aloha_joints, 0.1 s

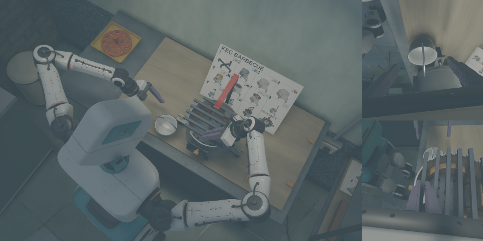R joints 120 47 -122 93 -34 74 -65, 426 -147 260, -26 54 -80, 97 15 -21, 11. L joints 101 65 -111 128 97 -45 -18, 388 118 162, 15 -56 -82, 97 25 0, 128. Torso joints 388. Base. Camera -79 -371 1683, 31 23 -92, 65 -76 3
[1.760, 1.132, -1.931, 2.234, 1.700, -0.778, -0.318, 1.00, 2.088, 0.823, -2.129, 1.629, -0.588, 1.293, -1.129, 0.09, 0.388, 0.000, 0.000, 0.000]

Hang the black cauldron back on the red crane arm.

[1.755, 1.127, -1.933, 2.232, 1.693, -0.773, -0.313, 1.00, 2.083, 0.827, -2.128, 1.630, -0.588, 1.288, -1.134, 0.00, 0.388, 0.000, 0.000, 0.000]
